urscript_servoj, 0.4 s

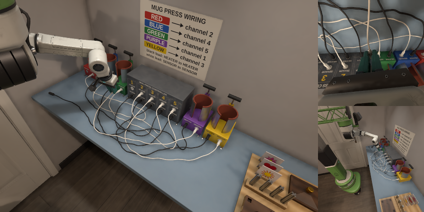R joints -78 77 109 112 -53 -66 -55, 744 137 120, 34 6 -94, -18 98 0, 11. Torso joints 528. Base. Camera 228 -443 736, 63 36 -69, 55 -83 8
servoj([-1.3552, 1.3374, 1.9081, 1.9595, -0.9285, -1.1455, -0.9597])
rq_move(225)
set_torso([0.528])
set_base([0.000, 0.000, 0.0000])

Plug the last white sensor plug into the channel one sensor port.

servoj([-1.1918, 1.2998, 1.8923, 1.7984, -0.9711, -1.0702, -0.7919])
rq_move(255)
